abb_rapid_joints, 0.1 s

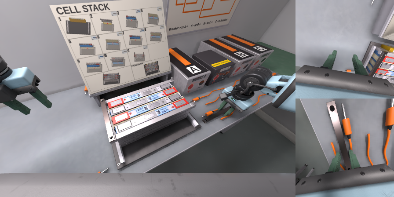R joints 112 66 -100 102 -94 78 102, 483 -388 5, 0 -1 -100, 91 42 0, 27. L joints 128 76 -85 124 103 -103 -105, 382 358 183, 0 0 -100, 42 -91 0, 50. Torso joints 420. Base. Head 0 50. Camera 184 0 461, 64 0 -77, 0 -100 0
T_ROB_R: MoveAbsJ [112.4,65.6,-99.6,101.9,-94.1,78.3,101.9], vmax, fine, tool0;
T_ROB_R: g_MoveTo 27.0;
T_ROB_L: MoveAbsJ [128.3,75.6,-85.4,123.9,102.7,-102.6,-105.4], vmax, fine, tool0;
T_ROB_L: g_MoveTo 49.8;
Set_torso [419.9];
Set_base [0.0,0.0,0.0];
Set_head [0.0,50.0];

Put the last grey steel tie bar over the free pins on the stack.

T_ROB_R: MoveAbsJ [112.4,65.9,-99.6,102.4,-94.5,77.9,102.1], vmax, fine, tool0;
T_ROB_R: g_MoveTo 0.0;
Set_base [0.0,-0.1,0.0];
